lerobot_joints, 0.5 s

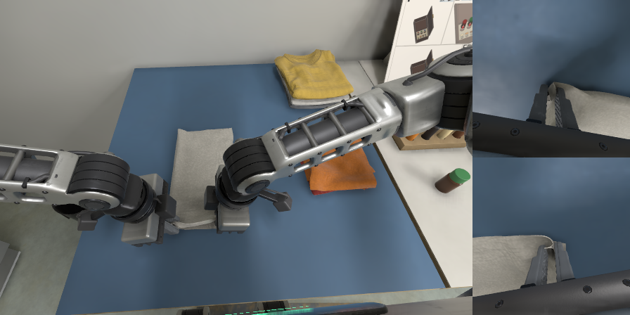R joints 75 22 -109 118 60 -63 15, 291 11 77, 4 24 -97, -100 1 -4, 13. L joints 78 47 -115 130 58 -58 0, 283 110 75, 4 -23 -97, 100 -2 4, 13. Torso joints 443. Base. Head -5 55. Camera 111 -7 545, 57 -5 -82, -9 -100 0
{"right_j1.pos": 75.0, "right_j2.pos": 21.6, "right_j3.pos": -109.0, "right_j4.pos": 118.1, "right_j5.pos": 59.6, "right_j6.pos": -62.8, "right_j7.pos": 14.6, "right_grip.pos": 11, "left_j1.pos": 77.7, "left_j2.pos": 46.7, "left_j3.pos": -114.9, "left_j4.pos": 130.1, "left_j5.pos": 57.7, "left_j6.pos": -57.8, "left_j7.pos": 0.3, "left_grip.pos": 12, "t1.pos": 442.7, "forward.pos": 0.0, "left.pos": 0.0, "turn_left.pos": 0.0, "pan.pos": -5.0, "tilt.pos": 54.9}

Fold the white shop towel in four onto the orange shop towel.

{"right_j1.pos": 75.1, "right_j2.pos": 21.7, "right_j3.pos": -108.8, "right_j4.pos": 116.5, "right_j5.pos": 61.3, "right_j6.pos": -62.0, "right_j7.pos": 12.5, "right_grip.pos": 8, "left_j1.pos": 77.8, "left_j2.pos": 46.4, "left_j3.pos": -115.2, "left_j4.pos": 128.9, "left_j5.pos": 58.0, "left_j6.pos": -57.1, "left_j7.pos": 0.0, "left_grip.pos": 8, "t1.pos": 443.0, "forward.pos": -0.2, "left.pos": 0.0, "turn_left.pos": 0.0, "pan.pos": -5.0, "tilt.pos": 54.9}
